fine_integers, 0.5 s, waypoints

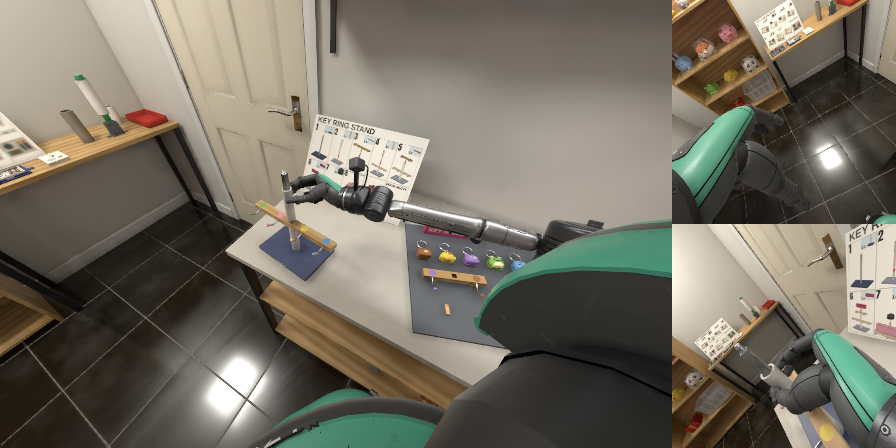R 550 -129 1023, 27 93 -26, 96 -28 0, 19, tips 15 28 124, 23 62 125, 7 61 125, -10 43 56, -22 42 51. L 253 463 1276, 11 -17 -98, -82 -57 1, 96, tips 15 12 123, 21 -106 124, 4 -106 125, -13 -107 122, -28 -104 102. Base. Head -25 43. Camera 98 -35 1379, 63 -31 -71, -42 -91 2
55032,-12879,102311,-16334,-12315,-12465,1887,1500,2791,12445,2298,6240,12516,692,6116,12508,-1000,4316,5572,-2198,4227,5079,25268,46278,127632,26857,-14029,2676,9600,1502,1201,12308,2110,-10566,12424,396,-10620,12530,-1255,-10690,12154,-2814,-10439,10221,0,0,0,-4353,7478

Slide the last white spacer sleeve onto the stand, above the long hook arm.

55041,-12883,100547,-16395,-12353,-12426,390,1499,4290,12045,2297,5539,12316,592,5216,12008,-1032,4256,5586,-2142,4180,5116,25257,46281,127632,26857,-14029,2675,9600,1502,1200,12308,2110,-10566,12423,396,-10620,12530,-1255,-10690,12154,-2814,-10439,10221,1,1,-1,-4362,7453
